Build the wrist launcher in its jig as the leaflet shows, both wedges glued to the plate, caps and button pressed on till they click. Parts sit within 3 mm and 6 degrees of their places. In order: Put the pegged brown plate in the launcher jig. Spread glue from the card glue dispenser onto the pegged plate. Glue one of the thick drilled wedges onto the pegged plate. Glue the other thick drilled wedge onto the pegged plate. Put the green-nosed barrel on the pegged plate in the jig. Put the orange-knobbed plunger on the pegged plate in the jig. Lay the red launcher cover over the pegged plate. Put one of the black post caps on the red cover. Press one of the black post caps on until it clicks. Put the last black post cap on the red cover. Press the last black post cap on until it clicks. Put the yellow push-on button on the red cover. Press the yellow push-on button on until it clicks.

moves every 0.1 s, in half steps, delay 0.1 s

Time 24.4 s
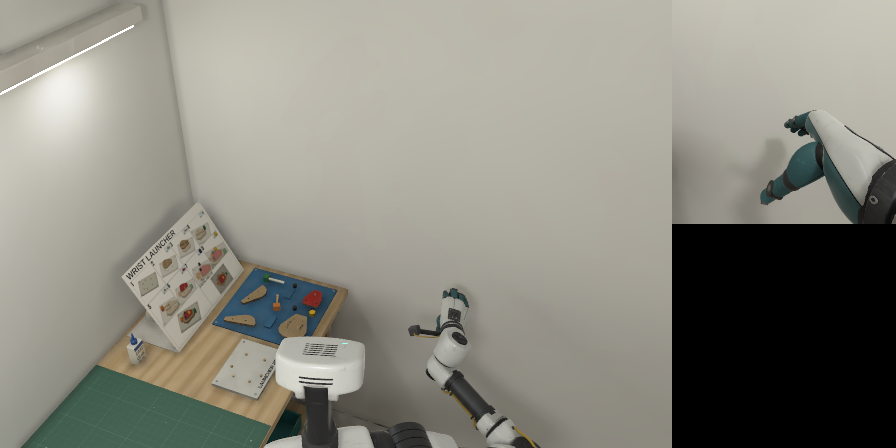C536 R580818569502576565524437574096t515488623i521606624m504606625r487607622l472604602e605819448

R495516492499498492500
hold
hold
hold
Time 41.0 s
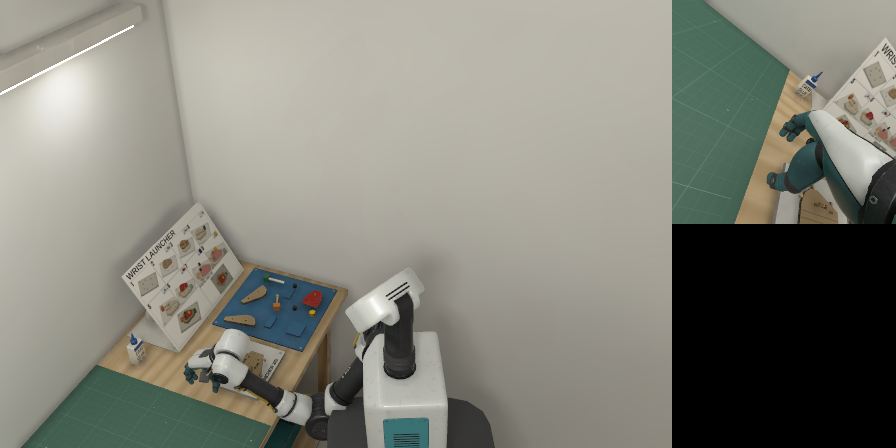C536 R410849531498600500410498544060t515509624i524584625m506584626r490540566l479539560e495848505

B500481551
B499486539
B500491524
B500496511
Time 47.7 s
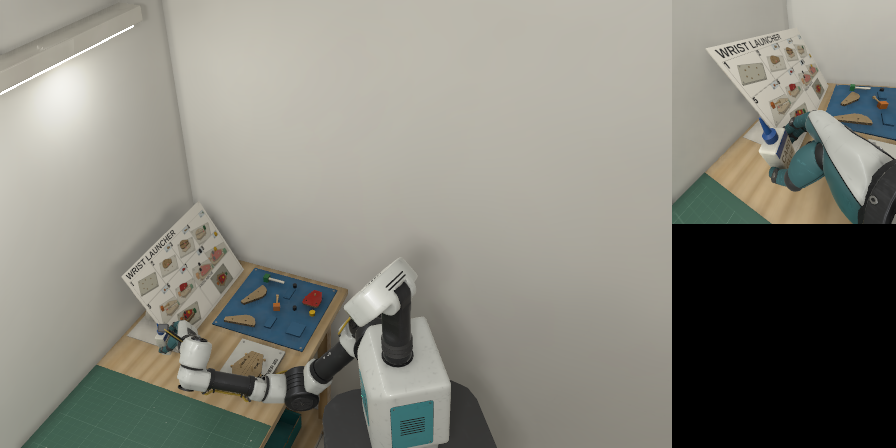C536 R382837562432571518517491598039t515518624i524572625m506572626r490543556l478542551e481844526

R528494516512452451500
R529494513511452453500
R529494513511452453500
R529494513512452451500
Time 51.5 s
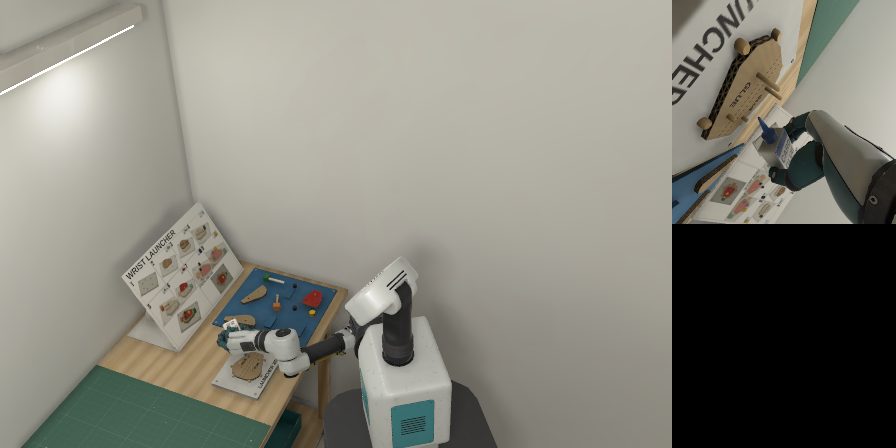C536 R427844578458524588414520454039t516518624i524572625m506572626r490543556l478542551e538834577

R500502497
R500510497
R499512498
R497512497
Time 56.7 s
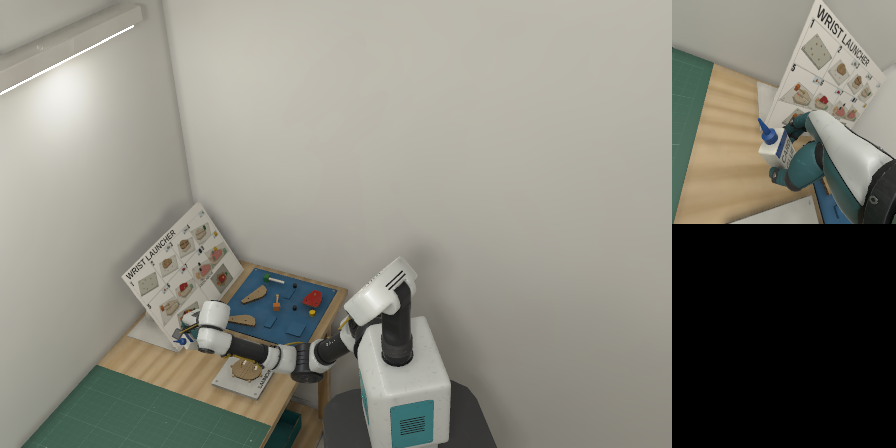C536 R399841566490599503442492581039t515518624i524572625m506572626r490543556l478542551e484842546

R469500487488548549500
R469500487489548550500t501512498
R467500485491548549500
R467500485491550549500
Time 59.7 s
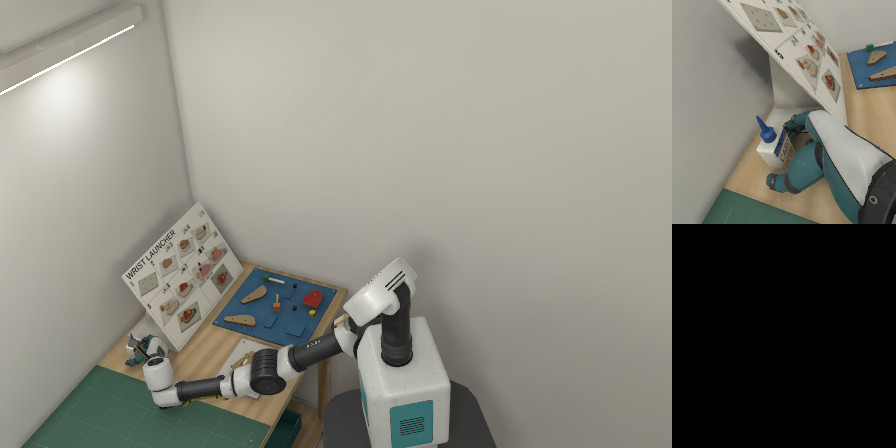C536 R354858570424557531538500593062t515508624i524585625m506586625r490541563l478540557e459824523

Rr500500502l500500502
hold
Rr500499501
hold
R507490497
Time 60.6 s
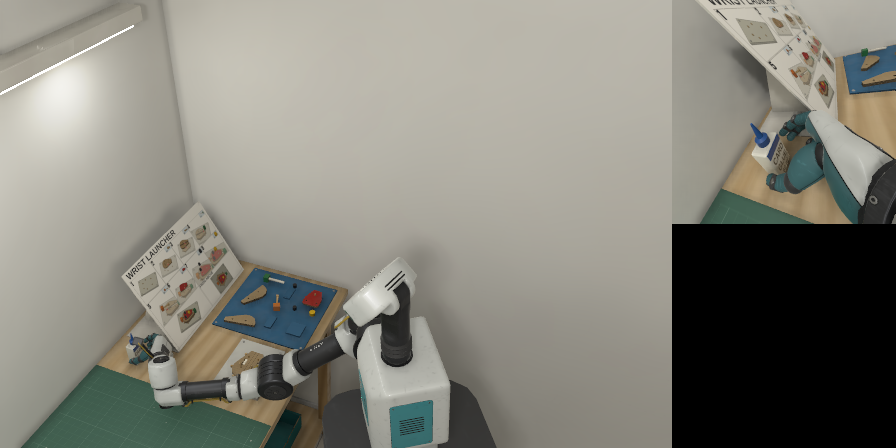C536 R359854568424557531538500593062t515508624i524585625m506586625r490540566l478540559e464829523

R569450474
R565458475
R550470480
R533480486
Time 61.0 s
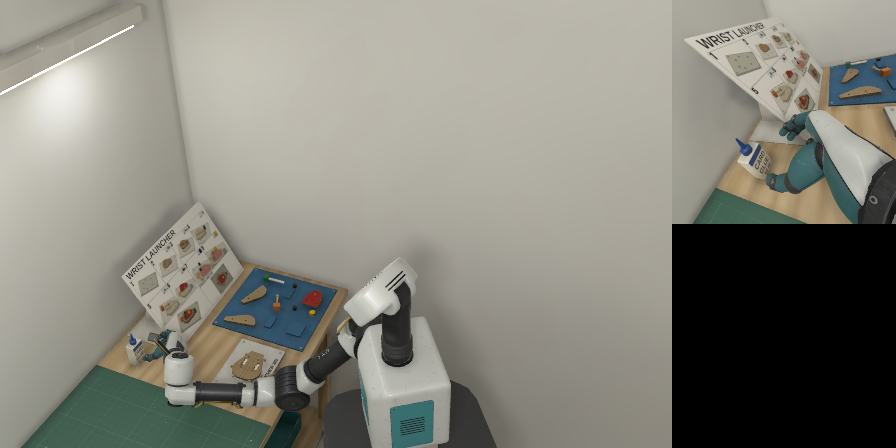C536 R372845563424557531537500593062t515508624i524585625m506586625r490540566l478540559e474840522

R516488495
hold
hold
hold
hold
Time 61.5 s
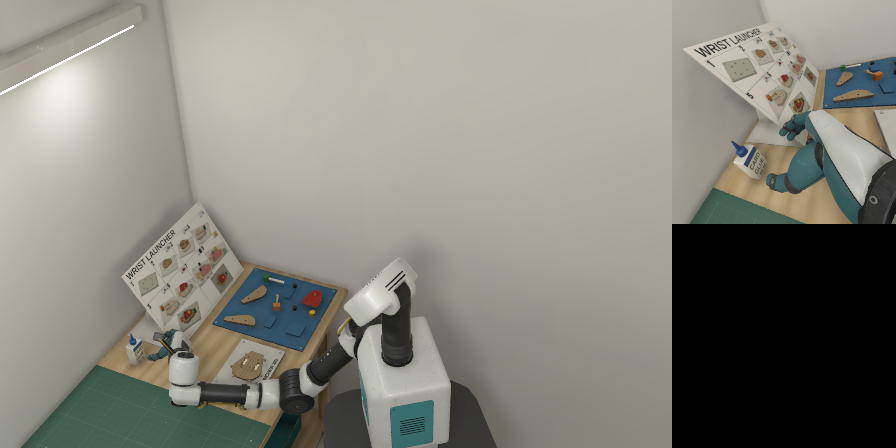C536 R375843562424557531538500593062t515508624i524585625m506586625r490540566l478540559e477842521

Ri499501500m500499500
Rt500496501i498506501m499488497
Rt500489501i495512501m499470483
Rt500484499i494517499m499463465
Rt501485498i494513498m500474459
Ri496507498m501488472
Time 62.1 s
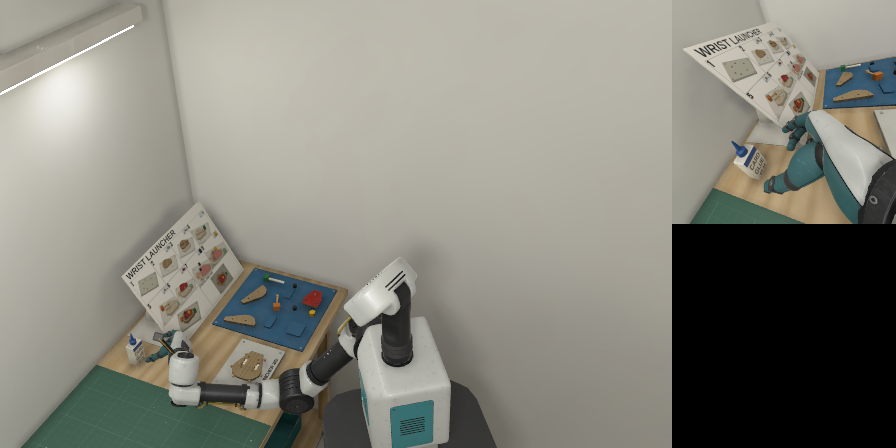C536 R375843562424557531538500593065t515497625i519598626m505555606r490540566l478540559e477842521

hold
Rm501499493
Rt500499500
R503494497
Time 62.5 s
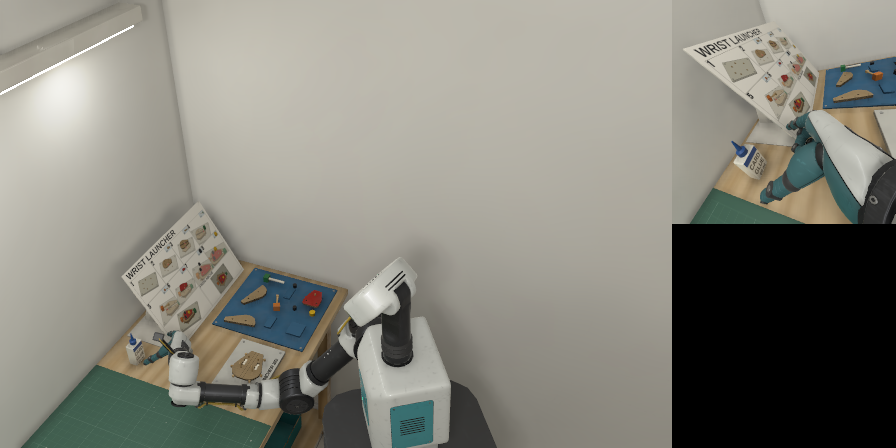C536 R375843562424557531538500593071t516488623i516605624m506544576r490540566l478540559e477842521

R503484497e498488501
R502470499e500472500
R502456499e500454500
R503450497e501448502
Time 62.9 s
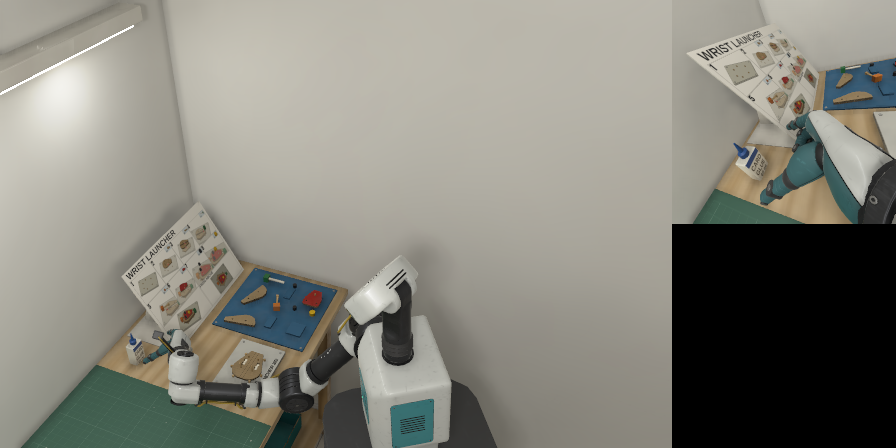C536 R375839562424557531538500593072t515488623i516605624m506544574r490540566l478540559e477837521

R503442497e500444500
R502444499e500446500
R502448499e500448500
R502454499e501450502
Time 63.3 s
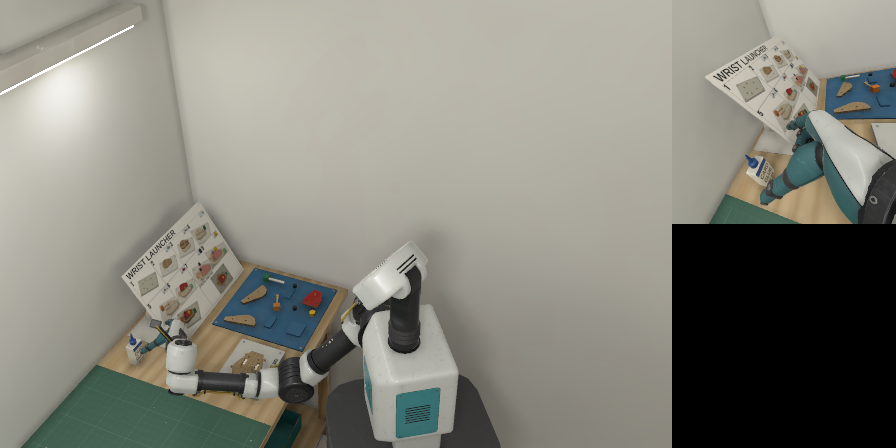C536 R375830562424557531538500593072t515488623i516605624m506544574r490540566l478540559e477829521

R503458497e503452500
R503456497e503452500
R503458497e503452500
R502454499e501450502
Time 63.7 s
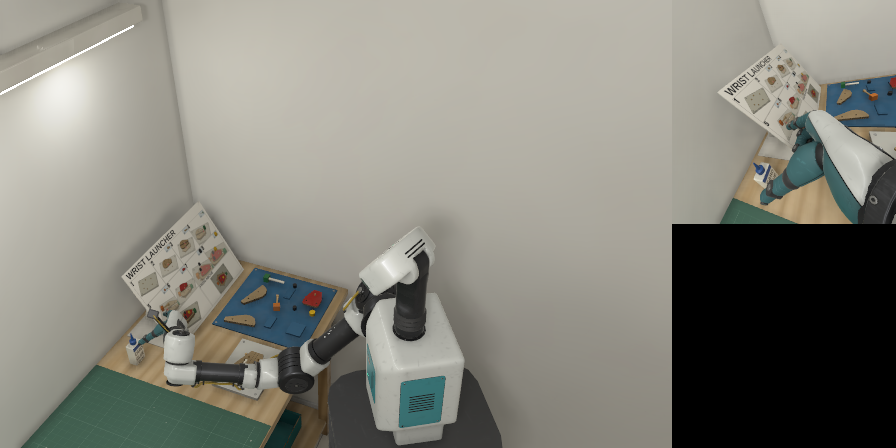C536 R375821562424557531538500593072t515488623i516605624m506544574r490540566l478540559e477819521

R502456499e501450502
R502454499e501450502
R502454499e501450502
R503452497e501452502
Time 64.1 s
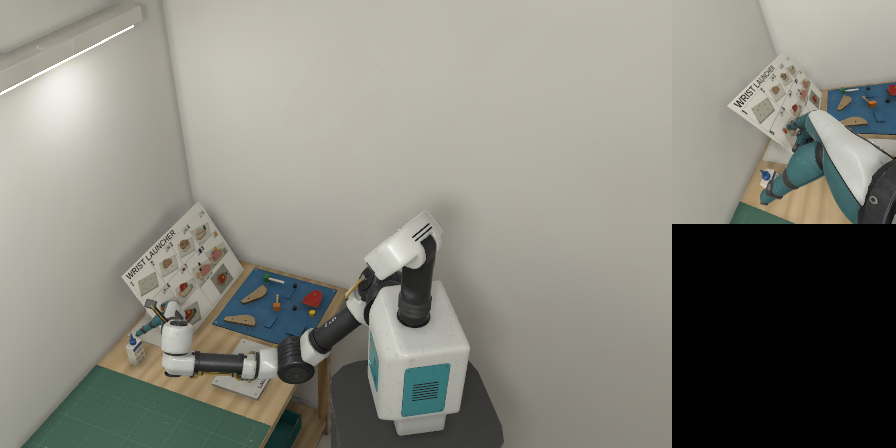C536 R375813562424557531538500593072t515488623i516605624m506544574r490540566l478540559e478809521

R503454497e501452502
R503456497e501454502
R502456499e501454502
R502462499e501456502
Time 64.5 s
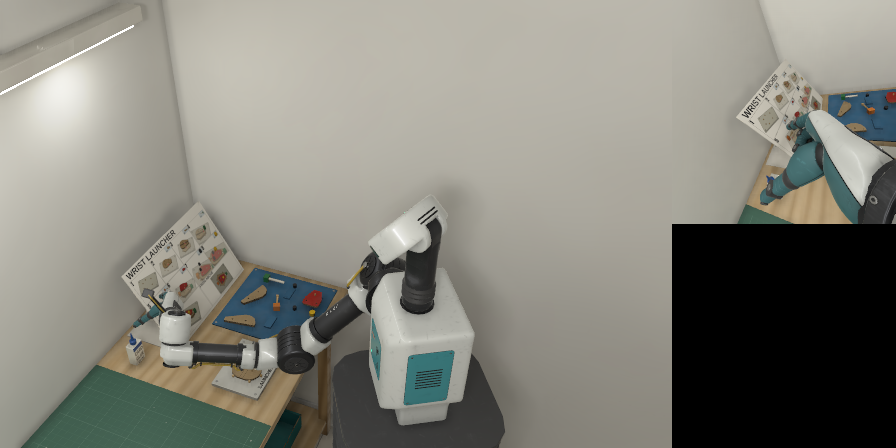C536 R375803562424557531538500593072t515488623i516605624m506544574r490540566l478540559e478797521

R502472499e503462503
hold
hold
hold
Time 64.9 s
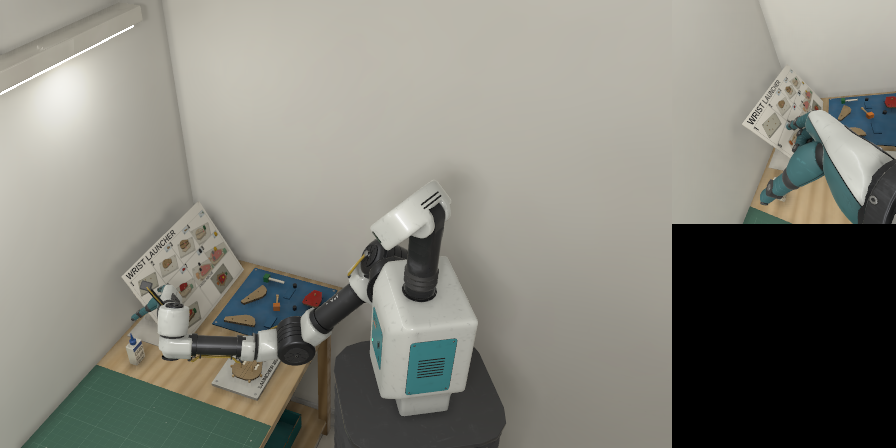C536 R375798562424557531538500593072t515488623i516605624m506544574r490540566l478540559e478792521

hold
hold
R503492497
R503488497t499511501i499491501
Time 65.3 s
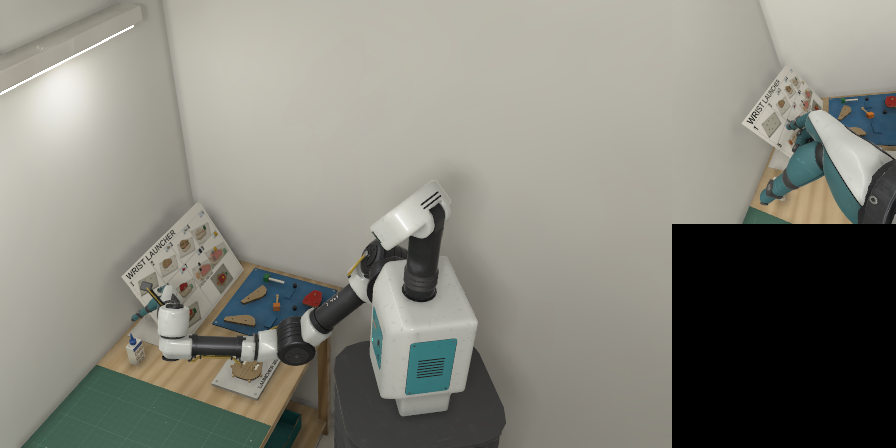C536 R375799562424557531538500593072t515488623i516605624m506544574r490540566l478540559e478792521

R503478497t499514501i499488501
R503470497t500514501i500486501
R504470499i500488500
R503478500i500488500
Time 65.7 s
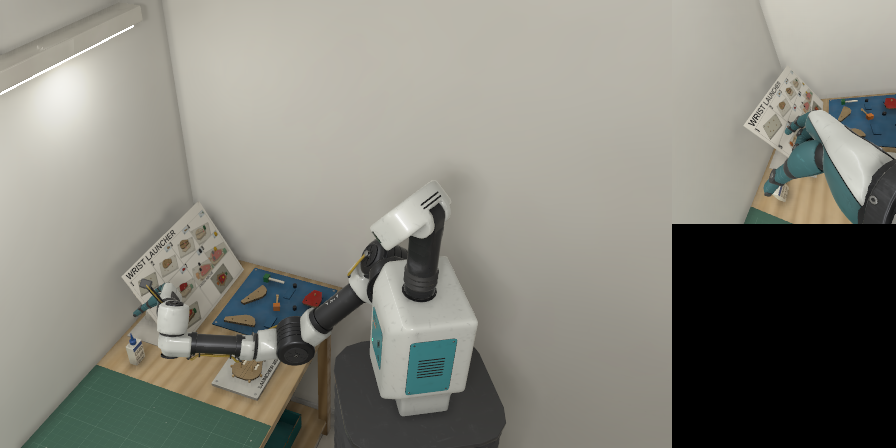C536 R375796562424557531538500593053t515500626i515593625m506544574r490540566l478540559e478792521

R502486499t500503498i500495500
Rt500509499i500495500
Rt500502500
Rt500505500i501491499m500500498r500500498l501500499
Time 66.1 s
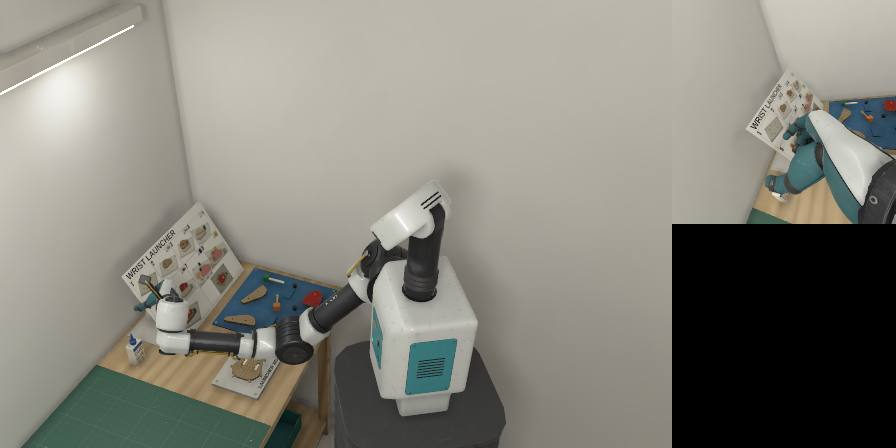C536 R375794562424557531538500593038t515509624i515581625m506544574r490540566l478540559e477791521

Rt499500500i500499500m499500500r500500501l501499500
Rt500506500i500497500m500500499r500501500
Rt500499500i500503500m500500501r500500501l500500501 B497497495
Rt500504500i500497500m501500500l500501500 B490490486
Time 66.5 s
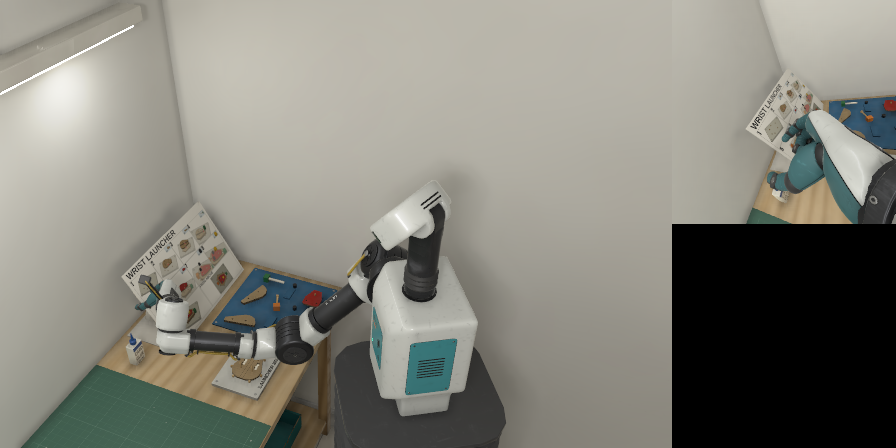C536 R375794562424557531538500593033t515512624i515577625m506544573r490540566l479539559e478791522

Rt500502500i500502500m500500501l500500501 B482483476
Rl500499500 B476477468
Ri500503500l500499500 B473474463
B473474463
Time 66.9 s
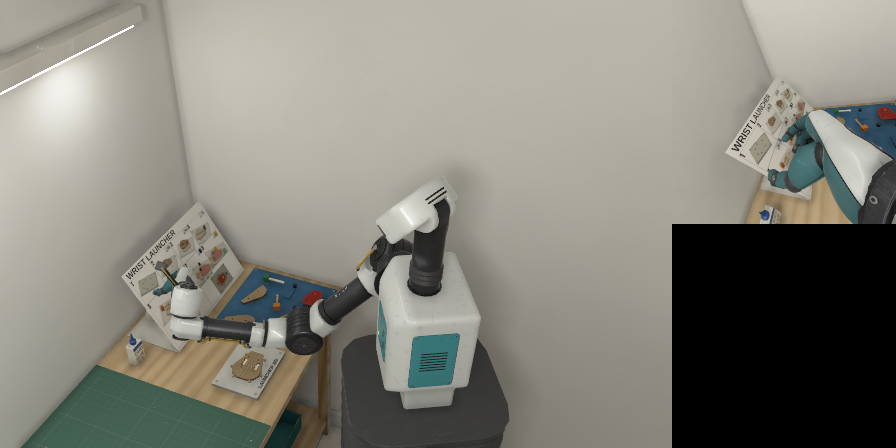C536 R390793584427557537545499589032t515514624i515578625m506544574r490540566l479539560e491792538

B477477468
Rl500501500 B482482475
B490490486
hold
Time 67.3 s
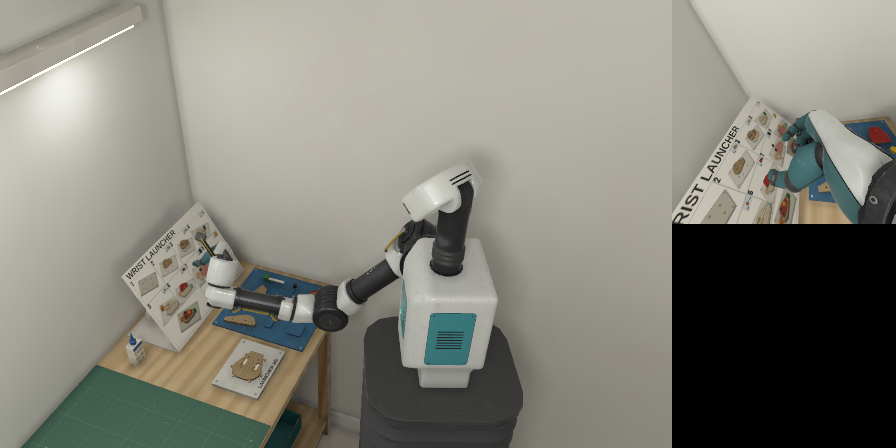C536 R409793608430557543553500585032t515514624i515579625m506544574r490540566l479539560e502791550

hold
hold
hold
hold
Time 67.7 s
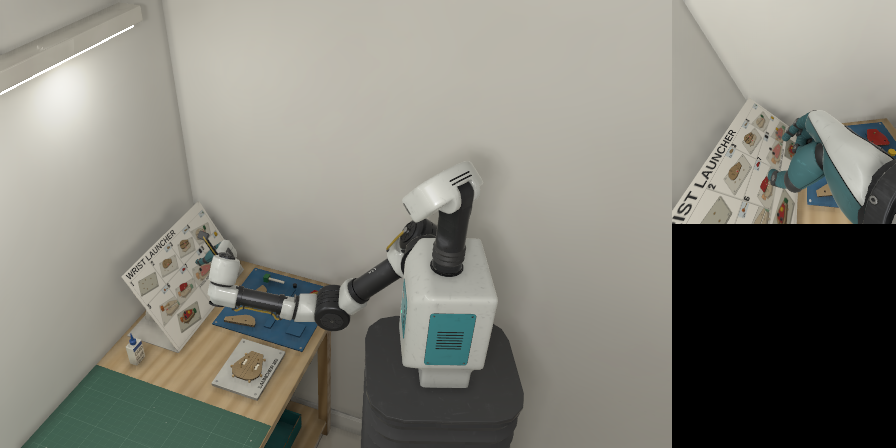C536 R408793607431557544553499585032t515514624i515579625m506544574r490540566l478539560e502791550

hold
hold
hold
hold
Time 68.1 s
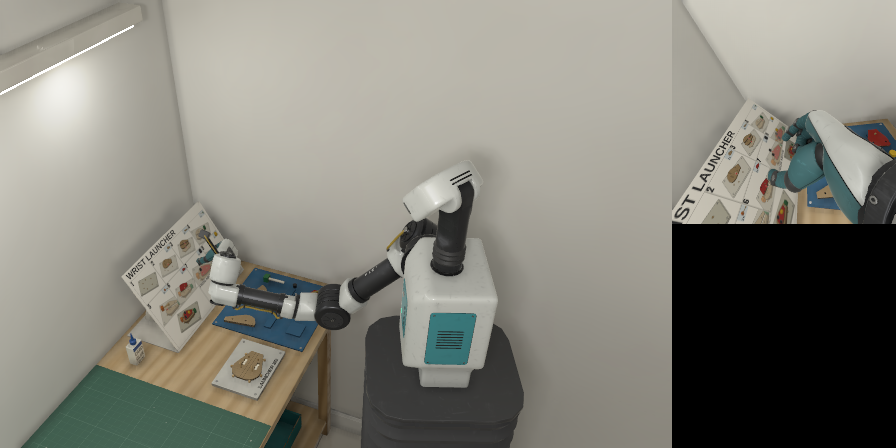C536 R408794609431557544553500585032t515514624i515579625m506544574r490540566l478539560e502791550

hold
hold
R511510509498490493500
R520526520498478485500
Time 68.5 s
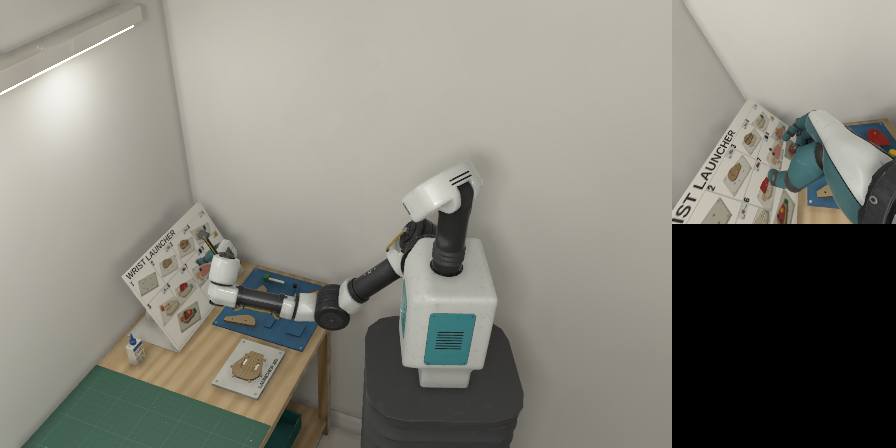C536 R408794608431558543553500585032t515514624i515579625m506544574r490540566l478539560e503792551

R531546535495464475500
R539558544496452468500
R540566548497446463500
R540566548496444462500
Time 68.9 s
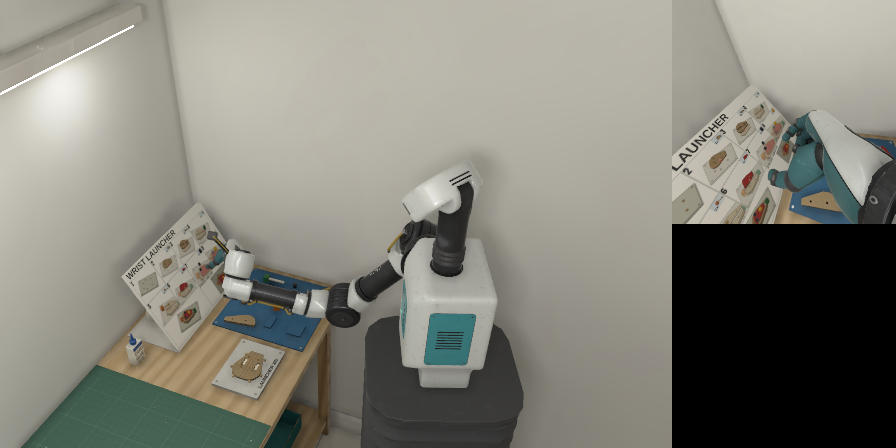C536 R414805615434572522527495596032t515514624i515579625m506544574r490540566l478539560e515798563

R539568547499446462500
R539568547502446462500
R538570544506444463500
R538570544509444463500
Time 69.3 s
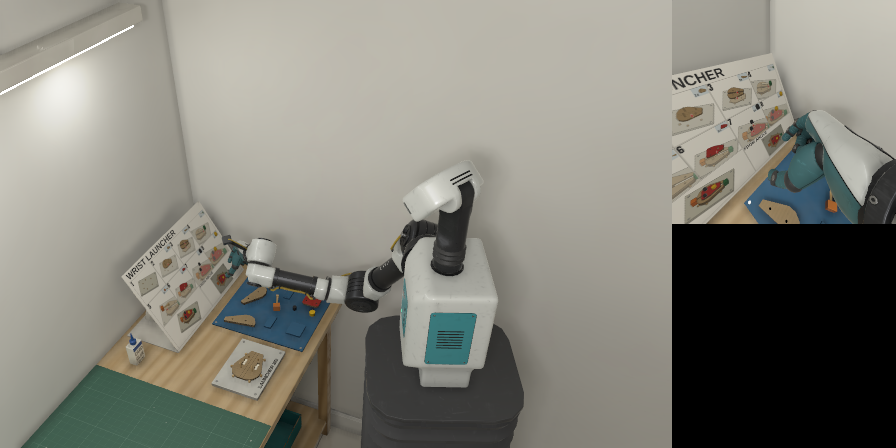C536 R422819623449586501492494600032t515514624i515579625m506544574r490540566l478539560e524798575

R538572544513444464500
R538570544516446466500
R538572544520446467500
R537570540522446469500
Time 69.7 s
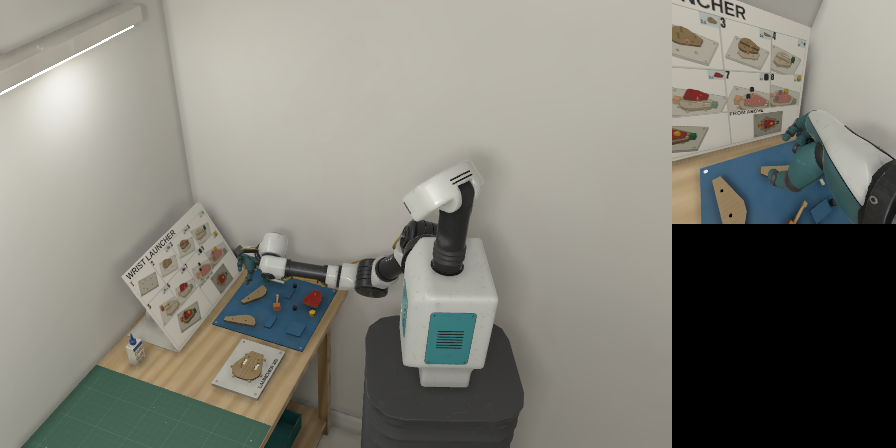C536 R431834632474596493453494588032t515514624i515579625m506544574r490540566l478539560e531795585

R532562536519452472500
R526552528515460476500
R517540517510476485500
R509530505505490494500
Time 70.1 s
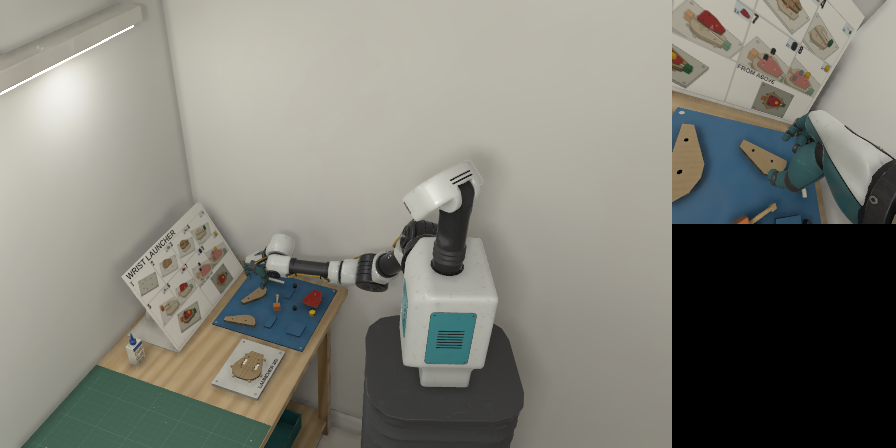C536 R439850640497600500424498565032t515514624i515579625m506544574r490540566l478539560e530793587

R504516498
hold
R503496497500500500500
hold
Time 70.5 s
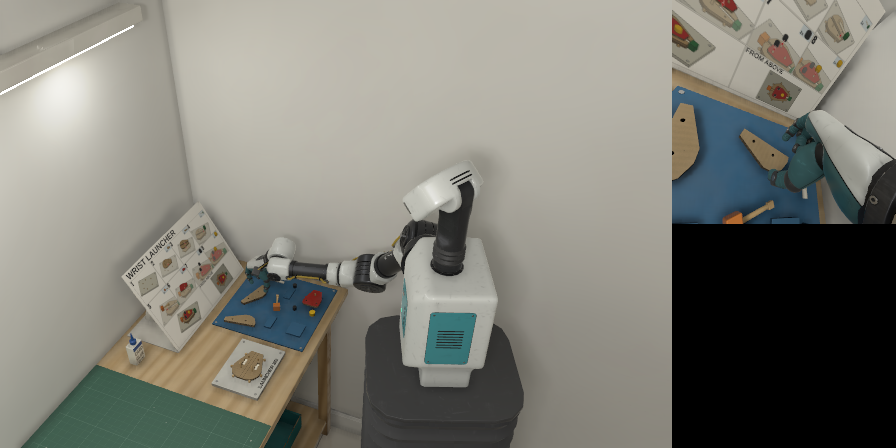C536 R439853641498600501422498563032t515514624i515579625m506544574r490540566l478539560e529793586

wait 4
R498496499
hold
hold
hold
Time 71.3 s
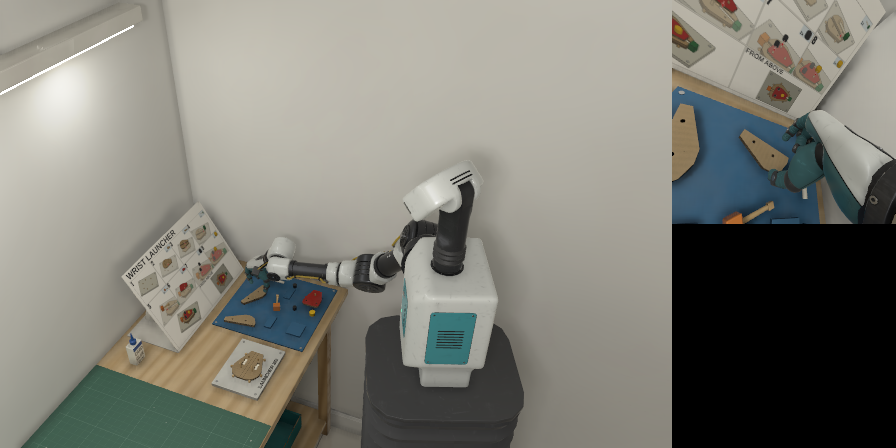C536 R439853641498600501422498563032t515514624i515579625m506544574r490540566l478539560e529793586

R504516498500502500500
R505534497
R504536495500502500500
R501522498t500505500i500495500
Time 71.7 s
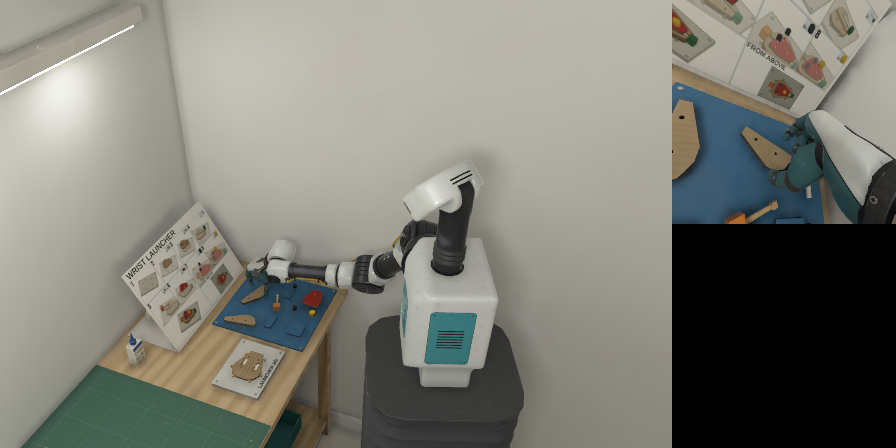C536 R439857641499600501423498564032t515514624i515579625m506544574r490540566l478539560e528793585

R501510498
Rt500505500i500495500
R503500497t500504500i500496500
Rt500504500i500496500
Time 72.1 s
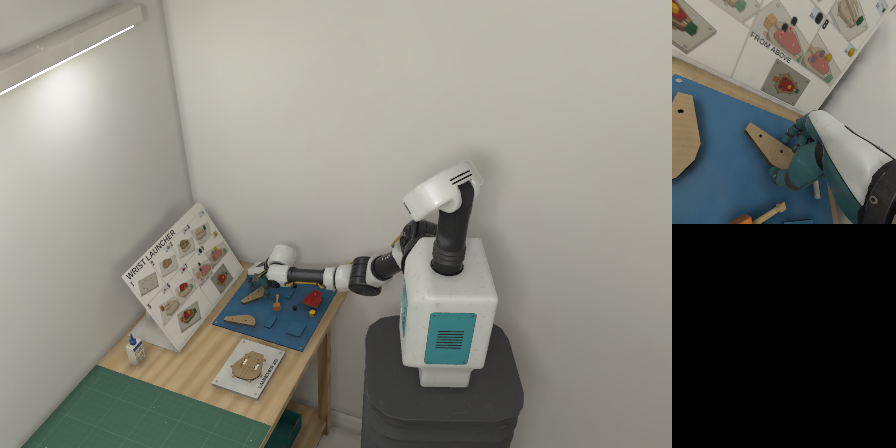C536 R439860641499600501423498564026t515518624i515575625m506544574r490540566l478539560e526793584

Rt500504500i500496500
Rt500505500i500496500
Rt500501500i499500500
R501500498t500506499i500496499m500500499r500500499
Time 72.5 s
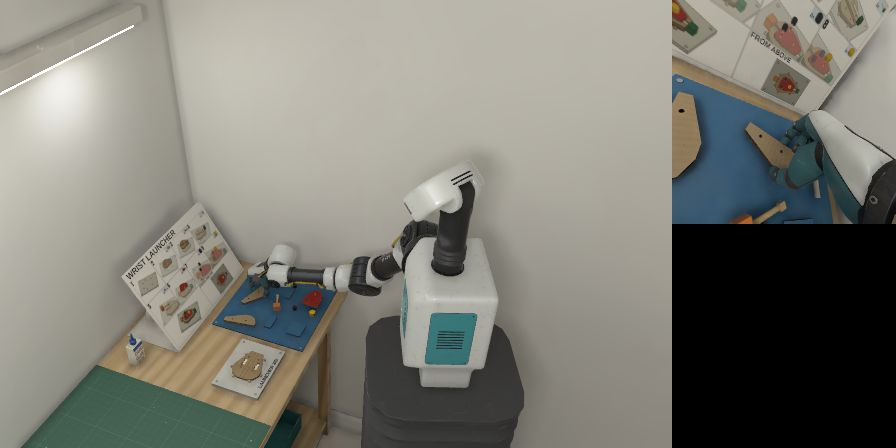C536 R439860641499600501423498564024t515519625i515571625m506544574r490540566l478539560e526793584

Rt501510498i501492498m500500497r500500497l500500498
Rt501513498i501489498l501500497
Ri501490498m500500497r500500497
R503484497t501513498i501490498m500500497r500500497l501501497
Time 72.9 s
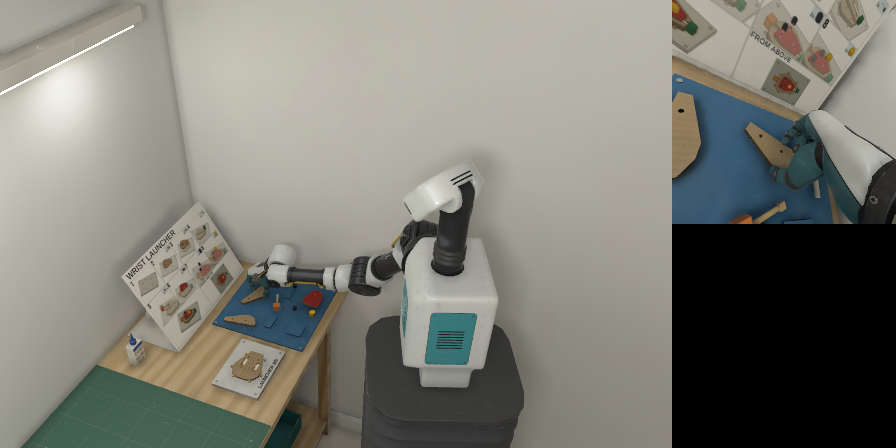C536 R439860641499600501423498564022t515520624i515570625m506544571r490540563l479539557e526793584

R504460495502502501500m500500497r500500497
R516448479502518501500m500500497r500500497l500500498
R541458450500542500500i501489498m500500497r500500497l500500498
R562476426498562499500
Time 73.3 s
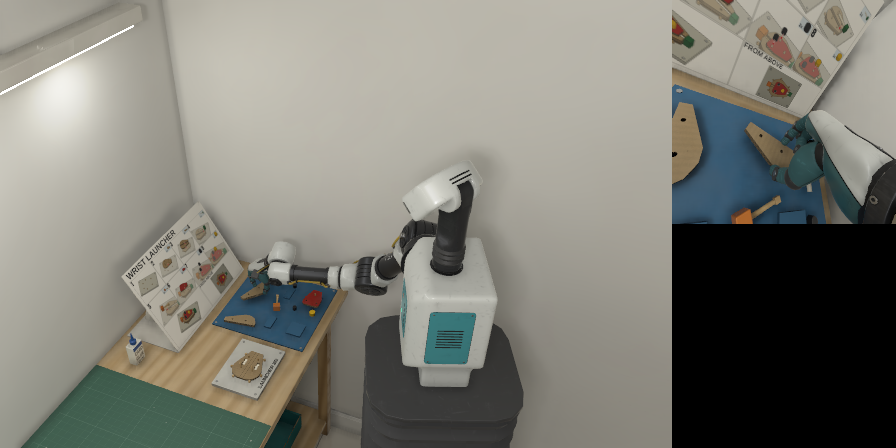C536 R443853636499600501432498573021t515521624i515570625m506544567r490540559l479540554e533796584

R569490417500570500500m500500497r500501498l500501498
R567498417500572500500
R567504417500572500500
R565504419500572500500t500512498m500501498r499501499l500501498
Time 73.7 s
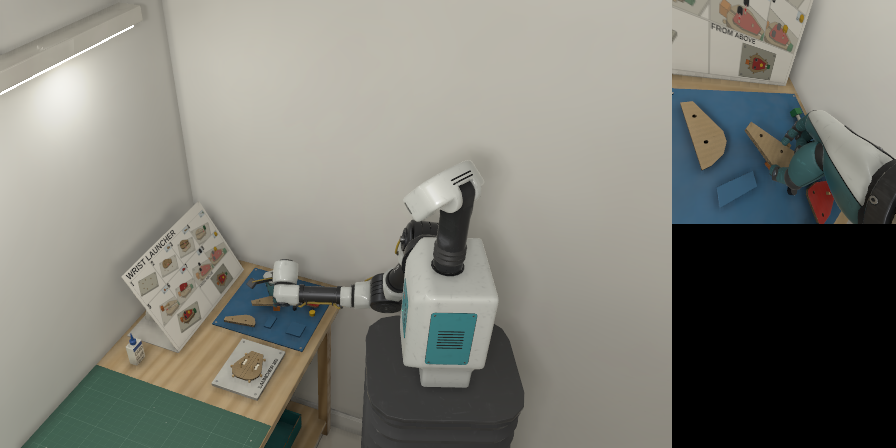C536 R456852620499600502475498597021t515521624i515570625m506544564r491541558l479541552e541804573

R567504417498572499500
R564502420498568499500
R560504428498562499500r500501499
R547510443500550497500
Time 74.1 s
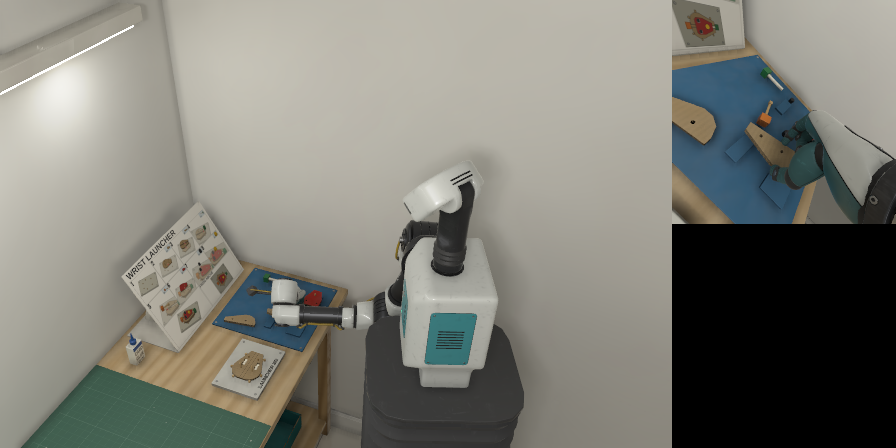C536 R468853604499600502522499597022t515521624i515570625m506545563r490542556l478542551e542809559

R529520464500532497500
R513524482
R504518493498504499500
R501510498t500506499i501494499
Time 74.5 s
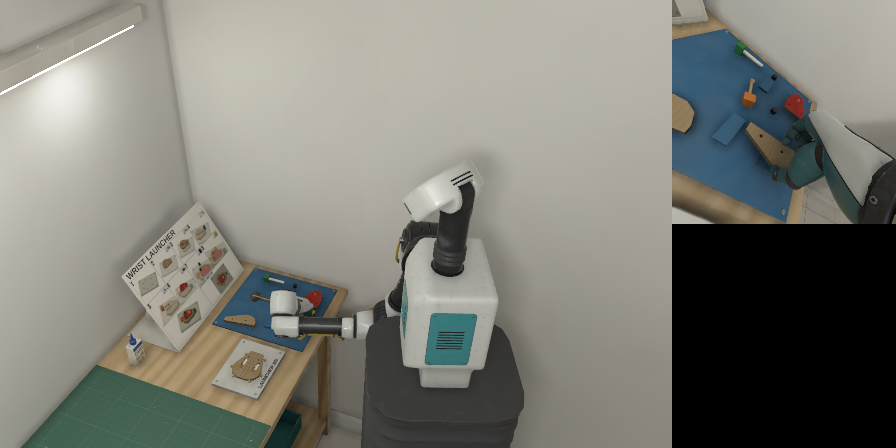C536 R472857599500600502536498593022t515521624i515570625m506545563r490542556l478542551e541809555

Rt500499500i500499500
R500500497t500498500i500502500
R500498497t500496500i500504500
Rt500493500i500509500m500499503r500499502l500499501
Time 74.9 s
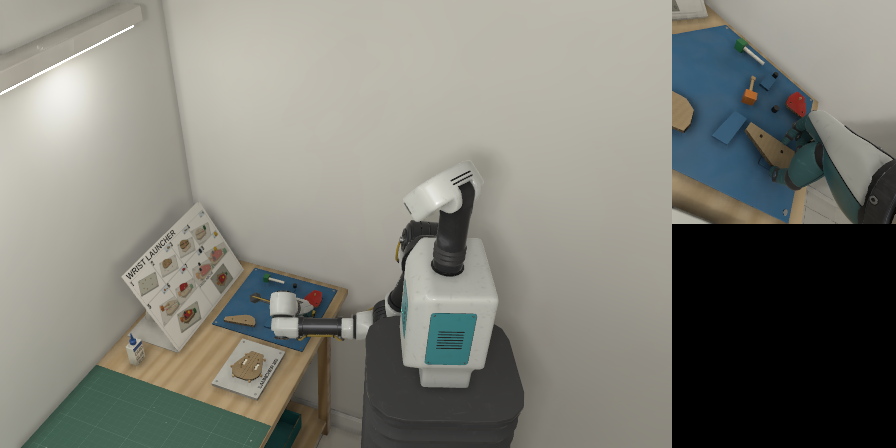C536 R472859599500600501536499593025t514519624i514572625m506545563r490542556l478542551e541809555

Rt500495500m500499507r500497503l501498505
Ri500504500m500498507r500499506l500499504
Rt501500500m500500506r500499504l501498504
Rm500500505r500500503l500499504
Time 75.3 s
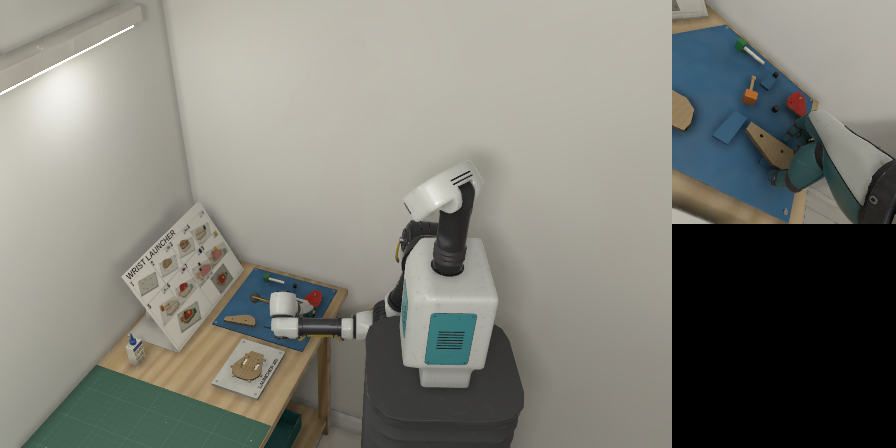C536 R472859599500600501536499593033t514513624i514579625m506543570r490540561l478540555e541809555

R501494498r500500502l501499504
R501476498502496501500r500500502l500500503
R501460498502488501500r500500502
R500466497500466500500r500500502
